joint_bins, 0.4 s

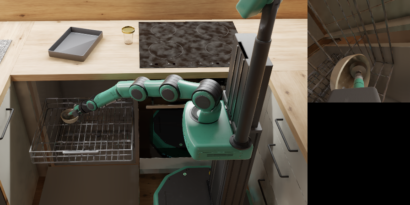R joints 27 96 1 33 4 -1 -93, 759 -358 18, 70 -36 -62, 55 -30 78, 0. Torso joints 545. Camera 341 1232 1373, -4 -78 -62, -100 4 1

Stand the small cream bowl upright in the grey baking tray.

122 69 155 184 117 104 139 0 128
